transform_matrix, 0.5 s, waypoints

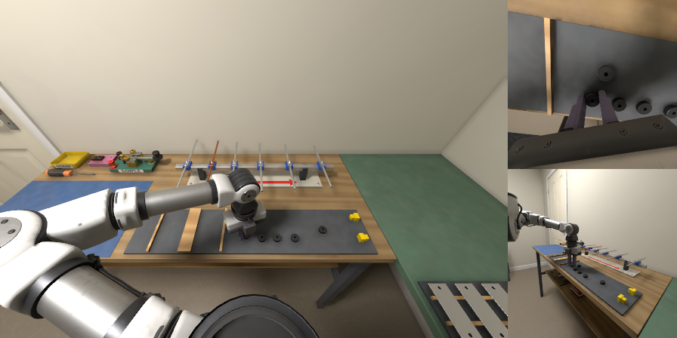R 548 25 828, 0 0 -100, 37 -93 0, 24. Base. Head 0 42. Camera 254 0 1367, 74 0 -67, 0 -100 0
matrix: 0.927 0.375 -0.001 0.548 0.375 -0.927 -0.004 0.025 -0.003 0.003 -1.000 0.828; gripper: 0.024
base: 0.000 0.000 0.000
head: 0.002 0.731

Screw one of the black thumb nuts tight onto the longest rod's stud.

matrix: 0.678 0.735 -0.004 0.573 0.735 -0.678 -0.003 0.047 -0.005 -0.001 -1.000 0.935; gripper: 0.014
